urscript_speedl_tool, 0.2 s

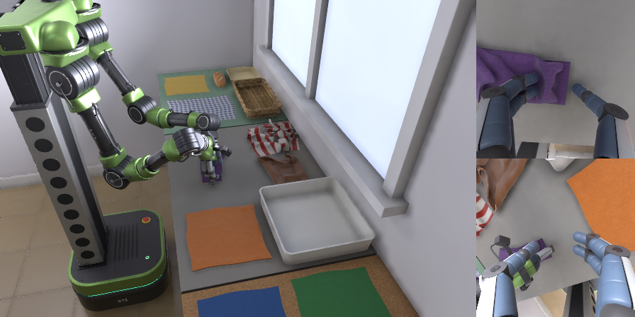R -84 822 1043, 28 94 20, -27 27 -92, 53, tips 0 -35 145, 12 35 146, -12 34 146. L -115 956 1159, 0 100 7, 9 7 -99, 52, tips 0 35 145, 12 -35 146, -12 -35 147. Base. Camera 975, 0 60 80, 100 1 0

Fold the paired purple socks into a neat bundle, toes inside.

speedl(in_tool([0.000, 0.000, 0.000, 0.00, 0.00, 0.00]), a=5) # right
rq_move(148) # right
set_thumb([0.000, 0.000, 0.000]) # right
set_index([0.000, 0.000, 0.000]) # right
set_middle([0.000, 0.000, 0.000]) # right
speedl(in_tool([-0.002, -0.011, 0.002, 0.00, 0.00, 0.00]), a=5) # left
rq_move(168) # left
set_thumb([0.000, -0.030, -0.002]) # left
set_index([0.000, 0.022, 0.000]) # left
set_middle([0.000, 0.017, 0.000]) # left
set_base([0.000, 0.000, 0.00])
